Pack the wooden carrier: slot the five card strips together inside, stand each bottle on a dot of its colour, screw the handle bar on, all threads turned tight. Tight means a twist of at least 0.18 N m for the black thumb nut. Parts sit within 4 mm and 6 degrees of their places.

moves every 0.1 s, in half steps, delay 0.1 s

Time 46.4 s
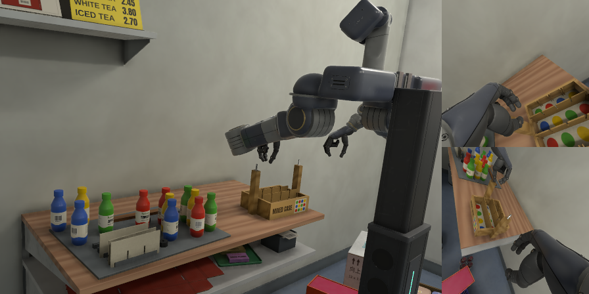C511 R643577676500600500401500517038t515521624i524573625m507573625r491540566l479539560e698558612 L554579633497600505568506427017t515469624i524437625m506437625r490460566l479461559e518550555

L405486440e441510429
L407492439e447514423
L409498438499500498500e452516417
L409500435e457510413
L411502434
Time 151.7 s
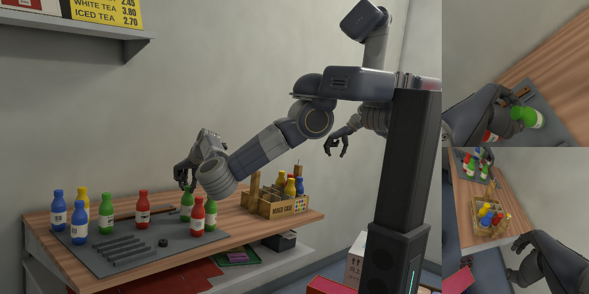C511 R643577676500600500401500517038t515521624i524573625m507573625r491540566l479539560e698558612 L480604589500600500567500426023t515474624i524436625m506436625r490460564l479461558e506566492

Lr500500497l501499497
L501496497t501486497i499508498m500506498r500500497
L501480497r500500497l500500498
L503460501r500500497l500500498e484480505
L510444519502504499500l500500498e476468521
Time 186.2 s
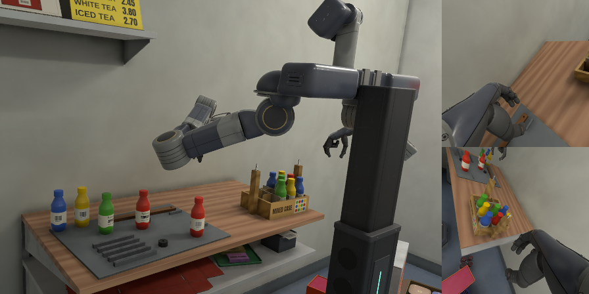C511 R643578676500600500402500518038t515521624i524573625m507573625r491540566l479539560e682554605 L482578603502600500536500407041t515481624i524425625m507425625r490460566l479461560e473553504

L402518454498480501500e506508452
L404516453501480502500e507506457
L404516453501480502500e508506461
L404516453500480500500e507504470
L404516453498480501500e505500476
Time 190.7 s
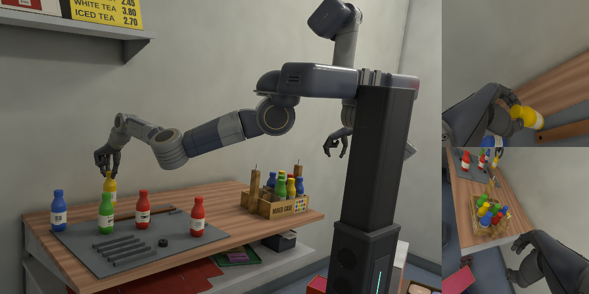C511 R643577676500600500402500518038t515521624i524573625m507573625r491540566l479539560e682554605 L412594590500600500574500433023t514472624i524434625m506435625r490458556l478458551e472550506

L578486576500518500500e501496537
L582486574500518500500e502496539
L585486571500518500500e503496540
L587486567502518499500e504498542
L589486563502518499500e506498541
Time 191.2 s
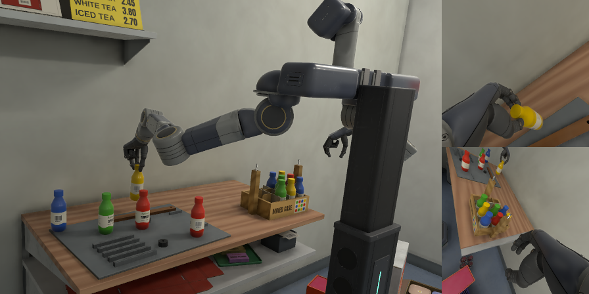C511 R643578676500600500402500518038t515521624i524573625m507573625r491540566l479539560e682554605 L432592609500600500563500422023t514472624i524434625m506435625r490458556l478458551e472549514

L592486561500518500500e508498544
L595486558500518500500e508494544
L597486554500518500500e510494543
L598486549502518499500e511494544
L598486546502518499500e513496543
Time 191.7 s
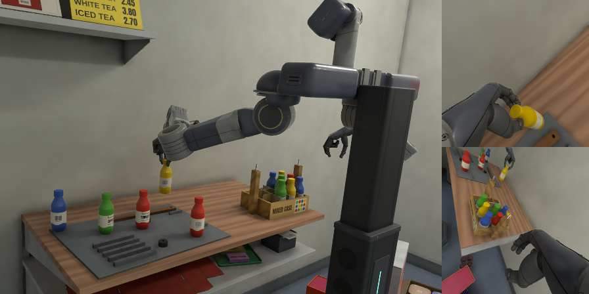C511 R643578676500600500402500518038t515521624i524573625m507573625r491540566l479539560e682554605 L457589626500600500549500413023t514472624i524434625m506435625r490458556l478458551e475549525

L600486542500518500500e515496546
L604486537500518500500e517494545
L604486534500518500500e518494544
L606486530502518499500e520494543
L607486524502518499500e521494544
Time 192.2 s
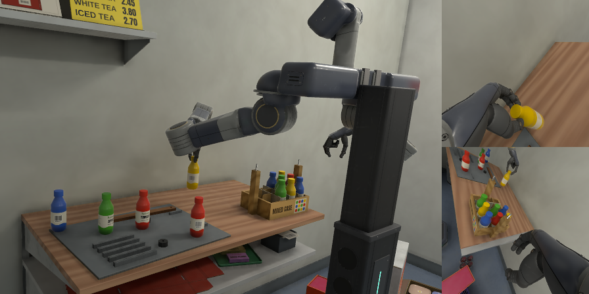C511 R643578676500600500402500518038t515521624i524573625m507573625r491540566l479539560e682554605 L488585639500600500532500405023t514472624i524434625m506435625r490458556l478458551e480547539

L607486521500518500500e524492545
L608486516500518500500e527494545
L610486512502518499500e528494544
L610488509500518500500e531494544
L610486506500518500500e534492544
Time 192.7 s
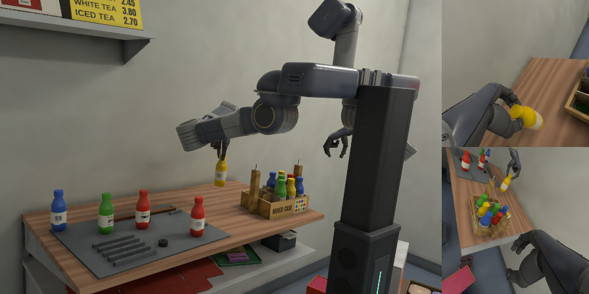C511 R643578676500600500402500518038t515521624i524573625m507573625r491540566l479539560e682554605 L517582645500600500515500401023t514472624i524434625m506435625r490458556l478458551e487545550

L610486502502516499500e536492543
L610486499502516499500e537490542
L609486495500516500500
L610486492500516500500
L610488489500516500500
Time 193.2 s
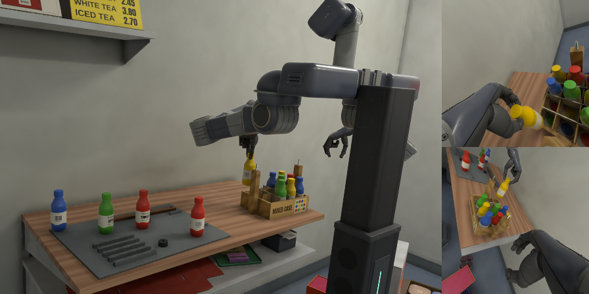C511 R643578676500600500402500518038t515521624i524573625m507573625r491540566l479539560e682554605 L548579646500600500500500400023t514472624i524434625m506435625r490458556l478458551e497543562

L604490488500516500500
L574504488500512497500e537498525
L541518491e519502511
L514518495500502500500
L502508496
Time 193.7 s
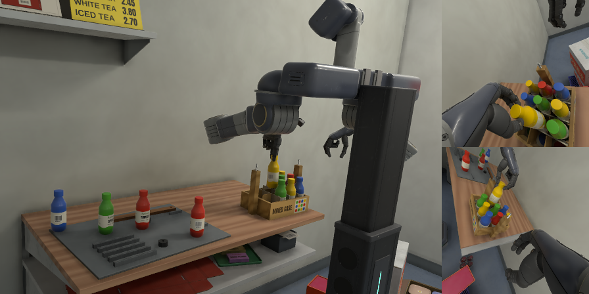C511 R643578676500600500402500518038t515521624i524573625m507573625r491540566l479539560e682555605 L568581644500600500490500401023t514472624i524434625m506435625r490458556l478458551e505543567

hold
L499498496t502488497i499508498r500499499
hold
hold
hold
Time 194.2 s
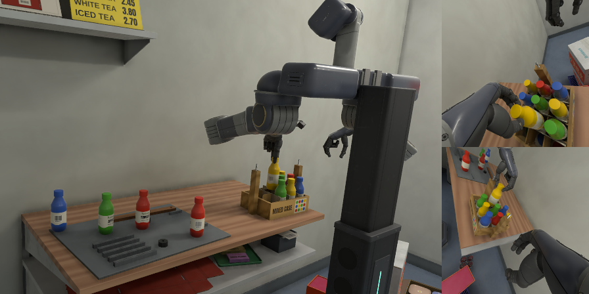C511 R643578676500600500402500518038t515521624i524573625m507573625r491540566l479539560e682555605 L568582644500600500489500401023t515472624i524434625m506435625r490457556l478458551e505543567

hold
L498498497
hold
hold
L499496496
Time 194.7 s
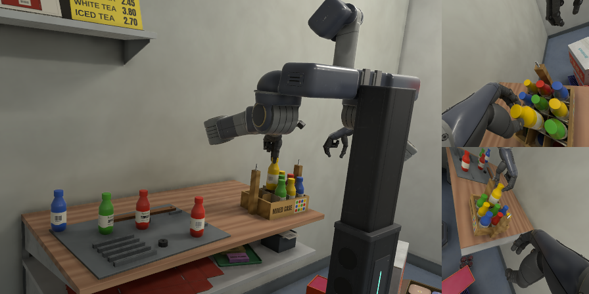C511 R643578676500600500402500518038t515521624i524573625m507573625r491540566l479539560e682555605 L568582644500600500489500401023t515472624i524434625m506435625r490457556l478458551e505543567

hold
hold
L502504496
L505512496
L503520498
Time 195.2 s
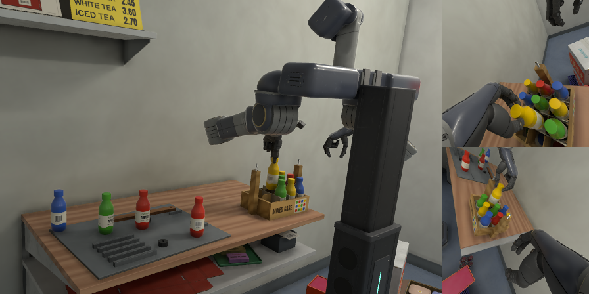C511 R643578676500600500402500518038t515521624i524573625m507573625r491540566l479539560e682555605 L568583644500600500489500401023t515472624i524434625m506435625r490457556l478458551e505544567

L500522497
L498530497502500499500
L498538497
L495544496500500497500
L495546496500500497500
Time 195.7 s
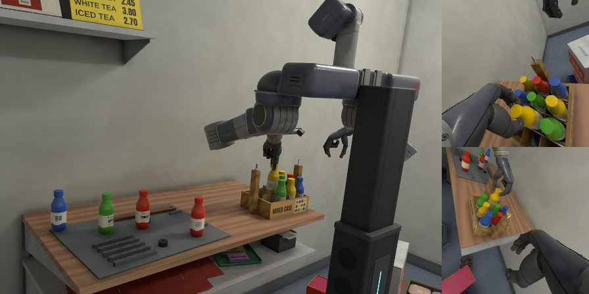C511 R643578676500600500402500518038t515521624i524573625m507573625r491540566l479539560e682555605 L568592644501600500489500401023t515472624i524434625m506435625r490457556l478458551e506550564

L495544496500500497500t500487497e500518490
L498538497500500497500e501514492
L498530497e502514493
L500520497e503510498
L500508497
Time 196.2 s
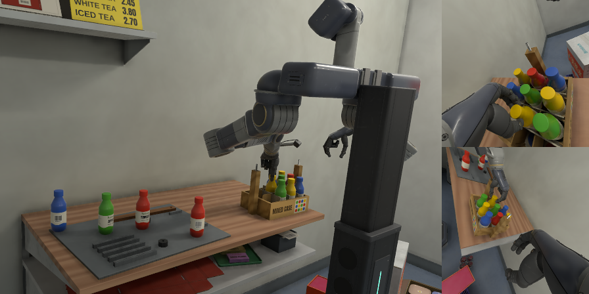C511 R643578676500600500402500518038t515521624i524573625m507573625r491540566l479539560e682555605 L567603644503600500489500401023t514473624i524435625m506435625r490457556l478458551e506554562

hold
hold
hold
Lt501493499i499504499m500503499
Lt501500500i500500501m500501500
Lt500501500i500498500m500498500
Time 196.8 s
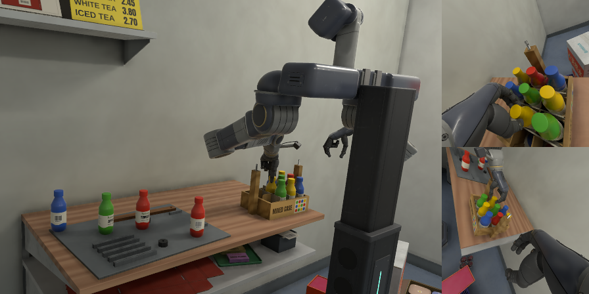C511 R643578676500600500402500518038t515521624i524573625m507573625r491540566l479539560e682555605 L567603644503600500489500401024t513473624i524434626m506435625r490457556l478458551e506554562

L499498496t500502500i500497500m500497500
L499494496t500503500i500496500m500496500
L500482497t500507500i500493500m500492500r500501502l500501501
L499460498t501506500r500502506l501502505
L496438495r500501504l500501503
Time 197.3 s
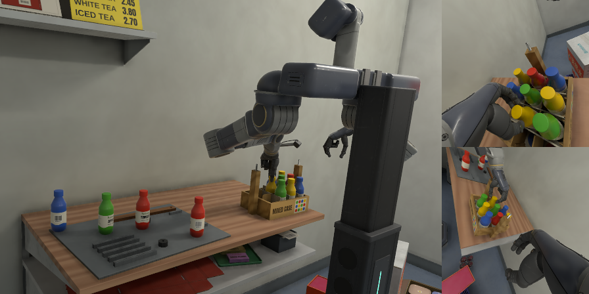C511 R643578676500600500402500518038t515521624i524573625m507573625r491540566l479539560e682555605 L567599644503600500489500401038t514480624i524426626m506427625r490459558l478459553e505553563

L482420486500496500500r500500503l501502503e480466503
L465412474500490500500r500501505l501502503e469464496
L442424461500486500500t501500500r500501505e455472481
L427442450500482500500r500500504e447482467
L416460446500478500500l500500501e446494456
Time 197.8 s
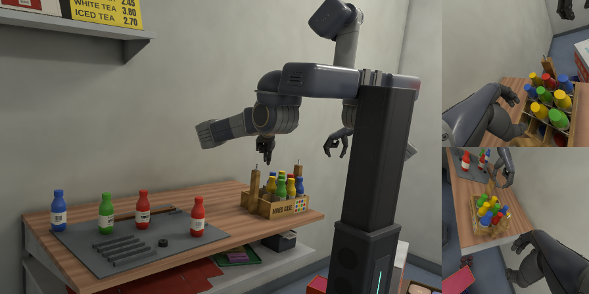C511 R643578676500600500402500518038t515521624i524573625m507573625r491540566l479539560e682555605 L556580636503600501499501400041t515481624i524425626m506425625r490460565l479462557e495546559

L411474442498476501500l500500501e447502447
L409486441498476501500e449506440
L409494441498476501500l500499501e453510435
L408500439497476500500e455512428
L408504439498476501500e461514426
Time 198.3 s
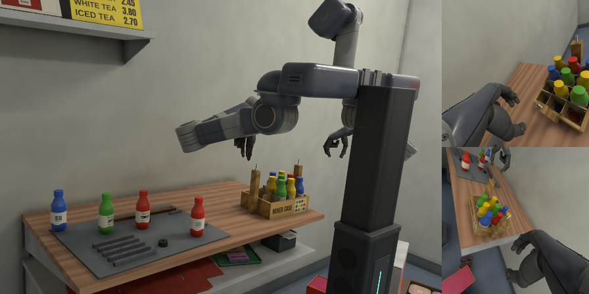C511 R643578676500600500402500518038t515521624i524573625m507573625r491540566l479539560e682554605 L534576623502600501520501402041t515481624i524425626m506425625r490460566l478461559e484547546

L408508439498476501500e468518422
L408510439498478501500e474516419
L409512441498478501500e478514419
L409514441498476501500e485516418
L411516442500476500500e492516418
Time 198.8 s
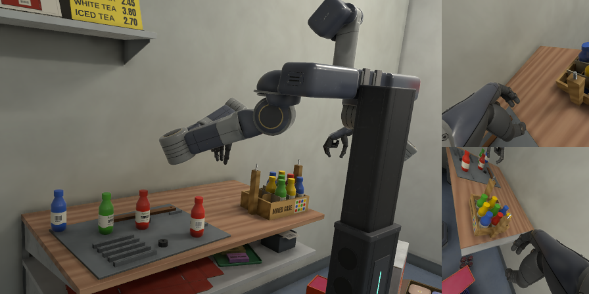C511 R643578676500600500402500518038t515521624i524573625m507573625r491540566l479539560e682554605 L506579606502600501543500410041t515481624i524425626m506425625r490460566l478461559e475553519

L412518441500476500500e497516417
L411518440498476501500e502514420
L409518441498478501500e507514424
L411520442498478501500e511512429
L411522442498476501500e515512433
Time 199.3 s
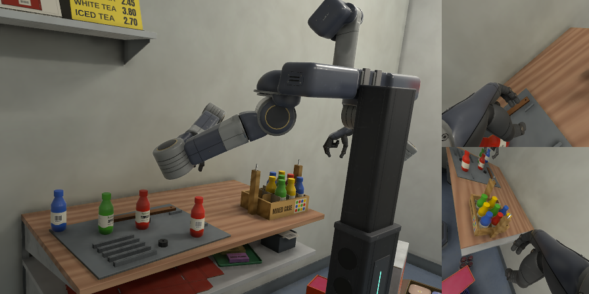C511 R643578676500600500402500518038t515521624i524573625m507573625r491540566l479539560e682554605 L482584590501600500562499421041t515481624i524425626m506425625r490460566l478461559e476557496

L411522442501476502500e517510437
L411522442501478502500e519508443
L412522441498478501500e520508450
L412522441498476501500e518506458
L411522442498476501500e516506462
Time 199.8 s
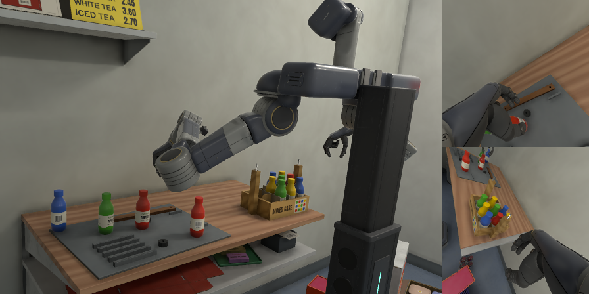C511 R643577676500600500402500518038t515521624i524573625m507573625r491540566l479539560e682554605 L457591575501600500577500437041t515481624i524425626m506425625r490460566l478461559e481559481

L415522444498478501500e515504471
L437526457501484502500e513506480
L462528474501490502500
L485518487
L498504497
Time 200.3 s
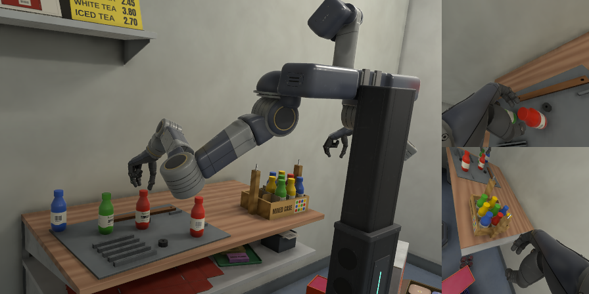C511 R643577676500600500402500518038t515521624i524573625m507573625r491540566l479539560e682555605 L442597566500600500585500447041t515481624i524425626m506425625r490460566l478461559e484561476

hold
hold
hold
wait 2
L503500498
hold
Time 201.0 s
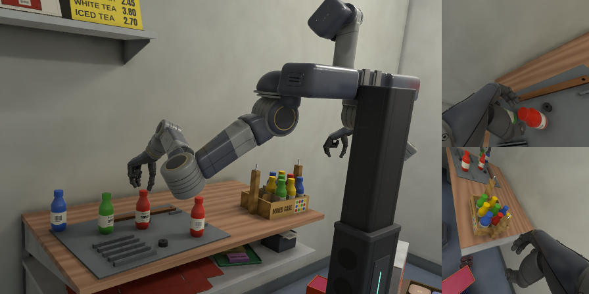C511 R643577676500600500402500518038t515521624i524573625m507573625r491540566l479539560e682554605 L443597566500600500585500447041t515481624i524425626m506425625r490460566l478461559e484561476

L502500499
hold
hold
L502512499500498500500t500495500i500506500m500505500
L503524500
L500530500t500495500i500507500m500505500
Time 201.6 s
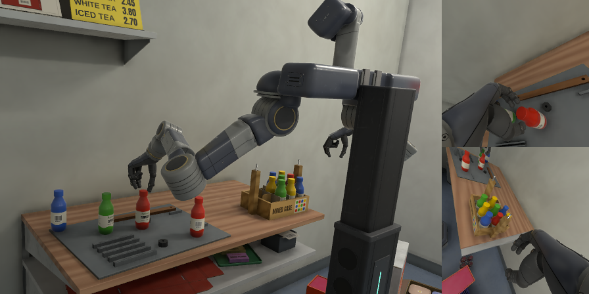C511 R643578676500600500402500518038t515521624i524573625m507573625r491540566l479539560e682555605 L443600566500600500585500448033t515478624i524430626m506429625r490460566l478461559e485563477

L500528500t500496500i500507500m500505500
L500518497t500496500i500507500m500505500
L502508496t500496500i499502499m500505500
Lt500501500i499500499m500505500
L500502497t500498499i499504499m501500500
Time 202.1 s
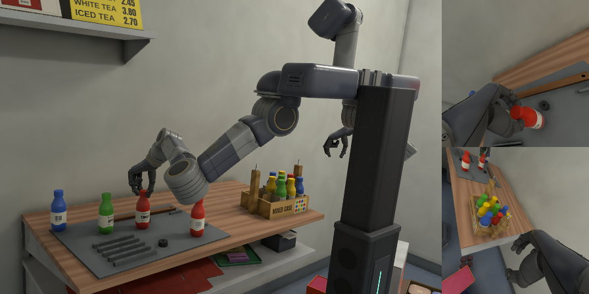C511 R643578676500600500402500518038t515521624i524573625m507573625r491540566l479539560e682554605 L443604566500600500585500448025t515475625i524434625m506435626r490460566l478461559e487565477

Lt500492498i499507499m500502499r500500499
Lt501486497i499509498m500503498r500500497l501500497
Lt501484496i499509497m499506497
Li499509498r500500497
L500496497m500505498r500500497l501499498
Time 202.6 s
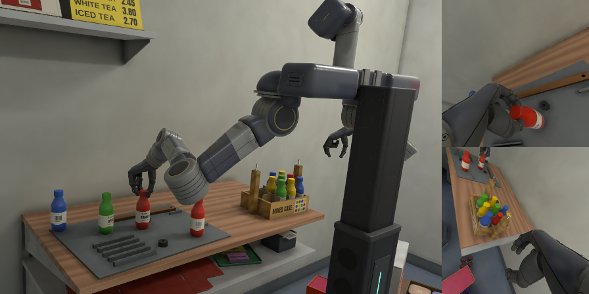C511 R643578676500600500402500518038t515521624i524573625m507573625r491540566l479539560e682555605 L443604566500600500585500448023t515474624i524436626m506436625r490460563l479461556e487565477

L500480497l501499498
L504464502500502500500r500500497l500500498
L519460525500508500500l500500498e478478517
L539466551500512500500r500499497l500500498e471480535
L555474569500516500500e472486549
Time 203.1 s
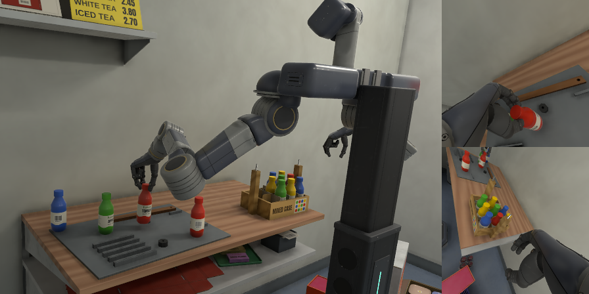C511 R643577676500600500402500518038t515521624i524573625m507573625r491540566l479539560e682554605 L447597572500600500583500444023t514474624i524436626m506436625r490459559l479460553e483561480

L562480578500520500500t503485496i498510497r500499498l500499498e474490558
L566484580500522500500e476490561
L570484578500522500500e479490564
L572482574500522500500r499499499l500499499e483490566
L573482572502522499500e485488569
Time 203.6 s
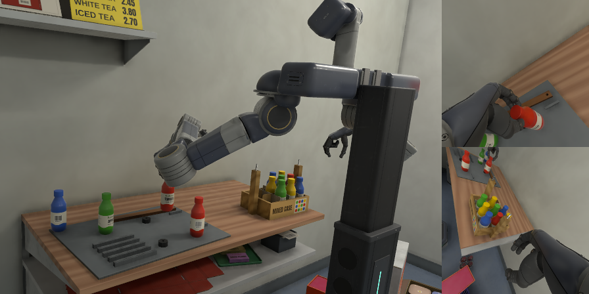C511 R643578676500600500402500518038t515521624i524573625m507573625r491540566l479539560e682554605 L465593594500600499570499428023t515474624i524436626m506436625r490458557l478459551e477558497

L575484571502522499500e489488571
L576484570500522500500e493486573
L577484567501522502500e499486574
L578484566503522500500e503486573
L580482565502522499500e507484575
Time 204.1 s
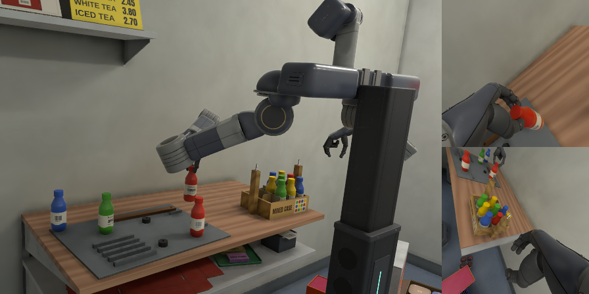C511 R643578676500600500402500518038t515521624i524573625m507573625r491540566l479539560e682554605 L486589613500600500553500415023t515474624i524436626m506436625r490458556l478458551e475555517

L582482561500522500500e513484576
L585484558500522500500e516484573
L585484558502522499500e520482573
L585482556502522499500e526484571
L587482552502522499500e531482570
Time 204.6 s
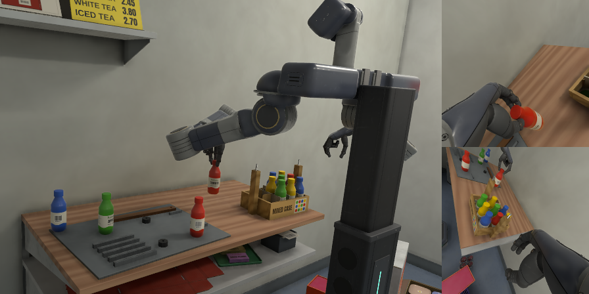C511 R643578676500600500402500518038t515521624i524573625m507573625r491540566l479539560e682554605 L509585631500600499534499406023t515473624i524436626m506436625r490458556l478458551e480550538

L590484549502522499500e534482567
L589482548501522502500e538480566
L591482546501522502500e544482564
L594482544502522499500e547482562
L594484541502520499500e551478560
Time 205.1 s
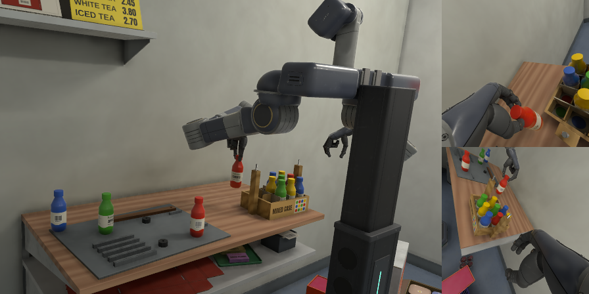C511 R643578676500600500402500518038t515521624i524573625m507573625r491540566l479539560e682554605 L534581644500600499514499401023t515473624i524436626m506436625r490458556l478458551e491545556

L595484538502520499500
L594482537502522499500
L590486532500520500500
L566500520500514500500
L537514509502508499500
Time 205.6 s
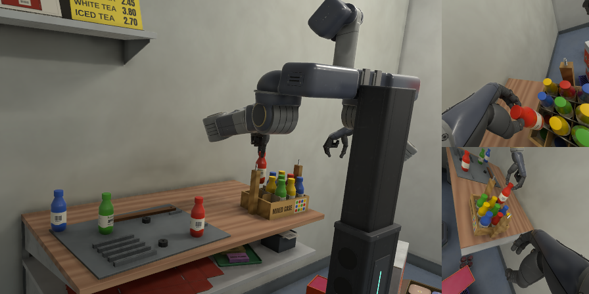C511 R643578676500600500402500518038t515521624i524573625m507573625r491540566l479539560e682554605 L558579654500600499496499400023t515473624i524436626m506436625r490458556l478458551e506541568

L512516503503504500500
L500510497
hold
hold
hold
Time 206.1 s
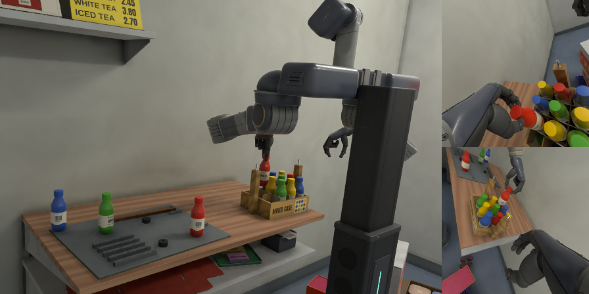C511 R643578676500600500402500518038t515521624i524573625m507573625r491540566l479539560e682555605 L560582655500600500494500400023t515473624i524436626m506436625r490458556l478458551e508542569

L502502499
L504508499e505498504
L503516498e504500502
L500520497
L498532497500500497500t501486497r500499499
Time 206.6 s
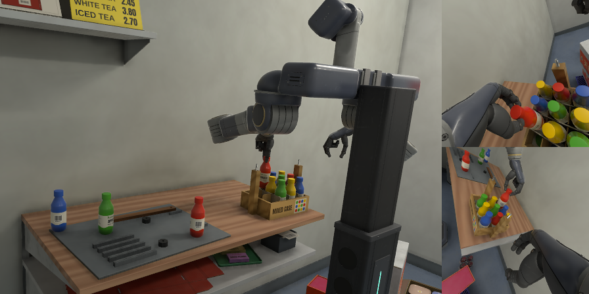C511 R643578676500600500402500518038t515521624i524573625m507573625r491540566l479539560e682554605 L561585655500600500494500400023t515473624i524436626m506436625r490458556l478458551e508543569

L498538497
L496544495500500497500
L496546495
L494544495500500497500
L495538496
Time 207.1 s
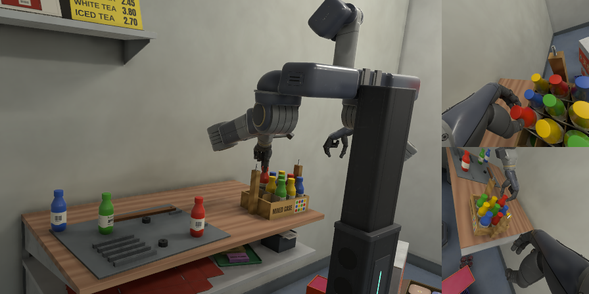C511 R643578676500600500402500518038t515521624i524573625m507573625r491540566l479539560e682554605 L560597655502600500494500400023t515474624i524436626m506436625r490457556l478458550e508549567

L498528497502500499500
L499520496e502504499
L499508496
hold
hold
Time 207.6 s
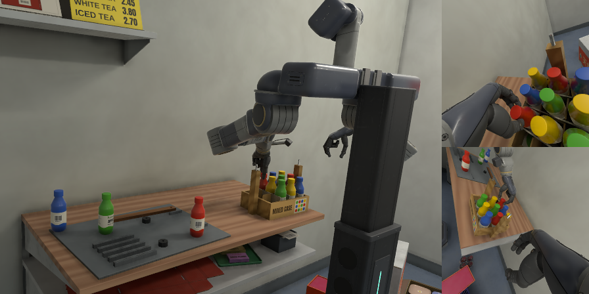C511 R643578676500600500402500518038t515521624i524573625m507573625r491540566l479539560e682554605 L560603655503600500494501400023t514474624i524436626m506436625r490457556l478458550e508552565

hold
hold
L499498496
hold
Lt503485496m500505499
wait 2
Lt501493499i499505499m500502499
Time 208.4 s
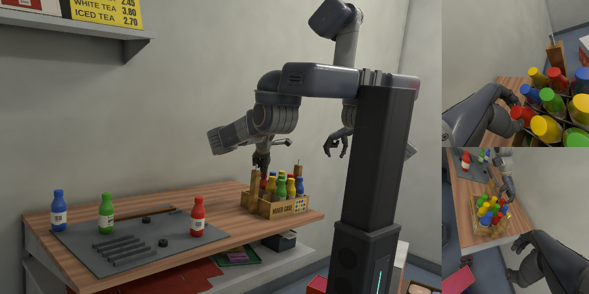C511 R643578676500600500402500518038t515521624i524573625m507573625r491540566l479539560e682554605 L559603655503600500494501400023t515474624i524436626m506436625r490457556l478458550e508552565

Lt499500500i500501500m500500499
Lt499501500i500499500m500498500
L498496497t500502500i500497500m500497500
L498490497t500503500i500496500m500496500
L498482497t500507500i500490499m500493500r500501502l500501501
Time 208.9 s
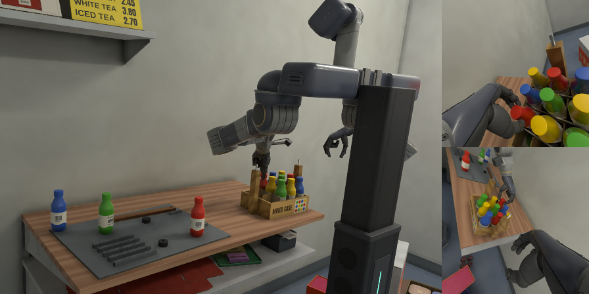C511 R643578676500600500402500518038t515521624i524573625m507573625r491540566l479539560e682554605 L559602655503600500494501400029t515476625i524432626m506432625r490457556l478458550e508552565

L491466492500498500500t500505500i499492499m500493500r500502506l501502505
L478452484500494500500r500501504l500501504
L450452468500490500500i500499500r500503504l501502504
L424460453500484500500r500502504l501501504e440494461
L407470445500482500500l501501504e434498450
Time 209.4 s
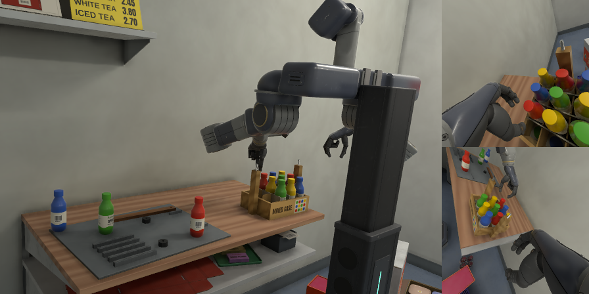C511 R643578676500600500402500518038t515521624i524573625m507573625r491540566l479539560e682554605 L549592649503600501502501400041t515481625i524425626m506426625r490461562l479461556e499549560

L405480442500482500500e439504443
L405486442497482500500r500499501e445508439
L405490442497480500500r500499501l500500501e451508436
L405492442498480501500r500499501e456510433
L405494442498482501500r500500501e461510432
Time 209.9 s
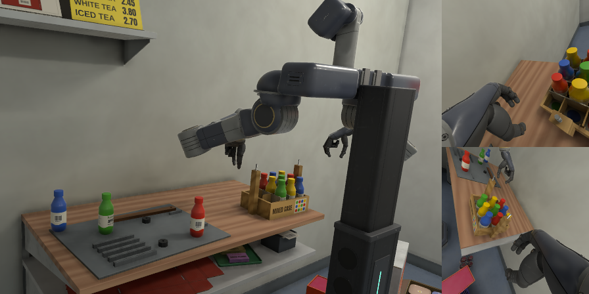C511 R643578676500600500402500518038t515521624i524573625m507573625r491540566l479539560e682554605 L523588634503600501520501402041t515482625i524425626m506426625r490460565l479461559e484552542

L403496443498482501500r500500501e464510427
L402498441500480500500e471508429
L403498443500480500500e475506428
L405498442498482501500e481504432
L405498442498482501500e485504434
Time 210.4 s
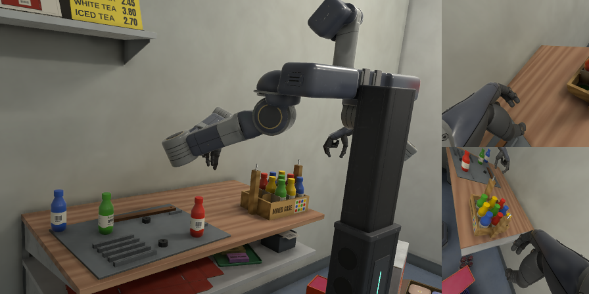C511 R643577676500600500402500518038t515521624i524573625m507573625r491540566l479539560e682554605 L497587619502600501537500407041t515482625i524425626m506426625r490460566l479461559e476554522

L403500443498480501500e489504433
L403502443500480500500e494504436
L403502443500480500500e497502440
L404502440498482501500e497502444
L405502442498482501500e500500450
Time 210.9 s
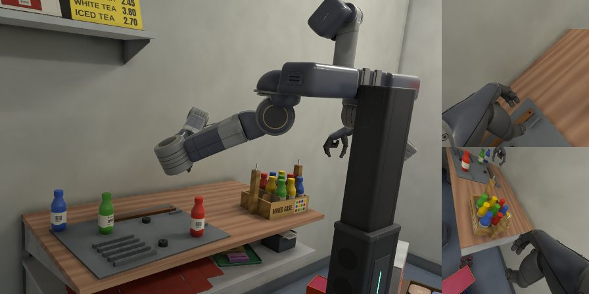C511 R643578676500600500402500518038t515521624i524573625m507573625r491540566l479539560e682554605 L470588604502600501553500415041t515482625i524425626m506426625r490460566l479461559e475555504

L403502443500480500500e502498453
L403502443500480500500e503496458
L403504443498480501500e502496463
L403504443500480503500e503496470
L405504442501482502500e502496473
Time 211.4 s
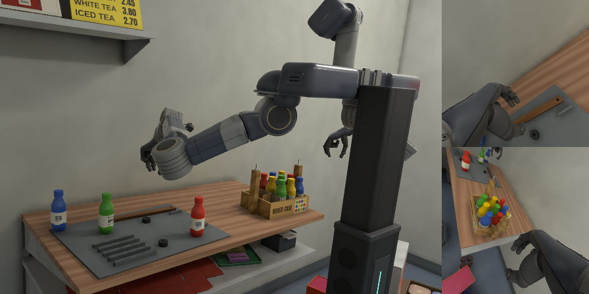C511 R643578676500600500402500518038t515521624i524573625m507573625r491540566l479539560e682554605 L444589589501600501568500427041t515482625i524425626m506426625r490460566l479461559e475555493

L405504442500482500500e501494479
L405504442498480501500e499492486
L406504443498480501500e498490491
L406506443500480500500e496488495
L405506445501482502500e493486500
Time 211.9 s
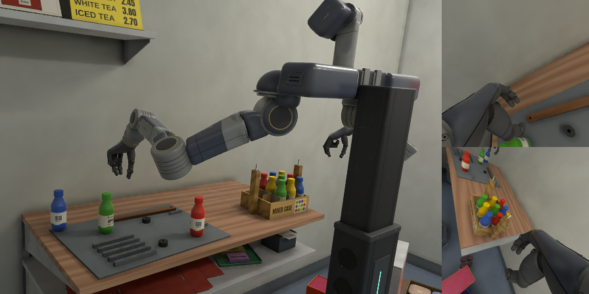C511 R643577676500600500402500518038t515521624i524573625m507573625r491540566l479539560e682554605 L418591573501600501580499440041t515482625i524425626m506426625r490460566l479461559e475552489

L406506443500482503500e492486506
L406504443500480503500e488482514
L406506443498480501500e487480523
L405506442500480500500e486476531
L405506445501482502500e483472541
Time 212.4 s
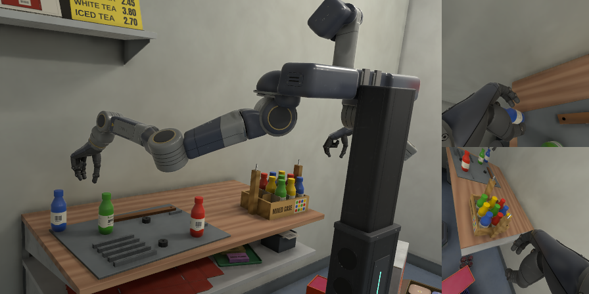C511 R643577676500600500402500518038t515521624i524573625m507573625r491540566l479539560e682554605 L391593558501600500590499456041t515482625i524425626m506426625r490460566l479461559e472547493

L409508446500482503500
L433516458500486503500
L458522474500490503500
L481516489
L498504497
